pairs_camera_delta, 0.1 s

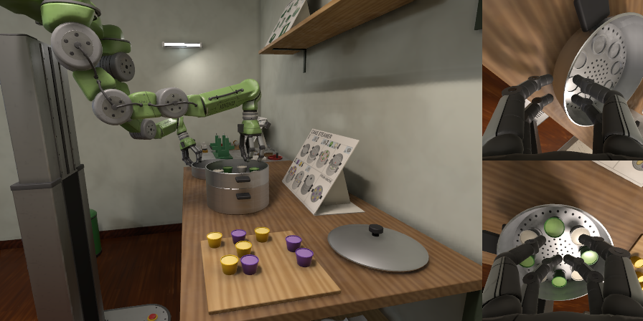R 38 -12 1078, 2 98 22, 50 18 -85, 50, tips 18 -33 147, 18 33 147, -18 8 147, -18 -8 147. L -265 11 1578, 40 92 4, 84 -35 -41, 29, tips 18 23 146, 18 -23 146, -18 -23 146, -18 23 147. Base. Camera 1242, -2 -98 -21

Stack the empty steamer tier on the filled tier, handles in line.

R: position x=-10 y=-13 z=-61 rotation rx=-0.2 ry=+3.7 rz=+0.9 grip=-1 thumb thumb_x=+0 thumb_y=+0 thumb_z=+0 index index_x=+0 index_y=+0 index_z=+0 middle middle_x=+0 middle_y=+0 middle_z=+0 ring ring_x=+0 ring_y=+0 ring_z=+0 | L: position x=+0 y=+17 z=+3 rotation rx=+0.3 ry=-0.1 rz=-0.1 grip=-1 thumb thumb_x=+0 thumb_y=+0 thumb_z=+0 index index_x=+0 index_y=+1 index_z=+0 middle middle_x=+0 middle_y=+0 middle_z=+0 ring ring_x=+0 ring_y=+0 ring_z=-1 | base forward=+0 left=+0 turn_left=+0.0
